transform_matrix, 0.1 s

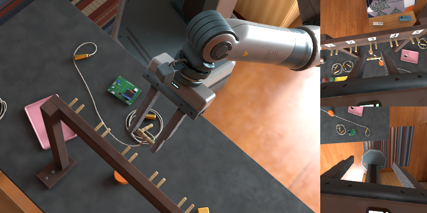R 436 72 575, 0 0 -100, 0 -100 0, 128. L 661 571 377, 53 12 -84, 21 -98 -1, 49. Camera 927 816 1322, -32 -27 -91, -81 58 11
right matrix: 1.000 0.000 -0.002 0.436 0.000 -1.000 -0.002 0.072 -0.002 0.002 -1.000 0.575; gripper: 0.128
left matrix: 0.820 0.212 0.532 0.661 0.175 -0.977 0.120 0.571 0.546 -0.005 -0.838 0.377; gripper: 0.049

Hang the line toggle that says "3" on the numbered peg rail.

right matrix: 1.000 0.000 -0.001 0.437 0.000 -1.000 -0.001 0.072 -0.001 0.001 -1.000 0.575
left matrix: 0.761 0.212 0.613 0.689 0.164 -0.977 0.135 0.578 0.627 -0.002 -0.779 0.379; gripper: 0.044
